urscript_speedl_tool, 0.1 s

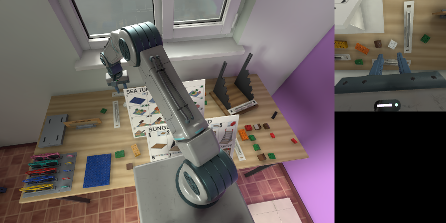R -255 699 593, 0 100 0, -97 0 -22, 32. Base. Head -14 57. Camera 872, 0 84 54, 100 0 0

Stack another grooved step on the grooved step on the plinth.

speedl(in_tool([0.075, 0.162, 0.164, 0.00, 0.00, 0.00]), a=5)
rq_move(180)
set_base([0.000, 0.000, 0.00])
set_head([0.00, 0.00])
